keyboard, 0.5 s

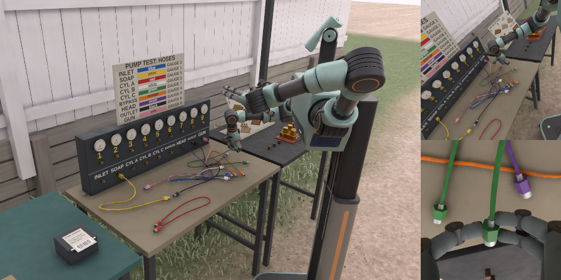R 172 922 1882, 16 97 20, -59 -7 81, 11, tips 0 -16 128, 12 11 130, -12 13 131. L 157 428 1286, -2 34 94, 91 40 -12, 126, tips 0 102 126, 12 -103 129, -12 -103 129. Base. Camera 981, 1 42 91, 100 -3 0

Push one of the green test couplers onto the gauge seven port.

R> a79 r37 s15 q36 l1 x11 thumb 0 1 -1 index 0 -1 0 middle 0 -1 0 L> a1
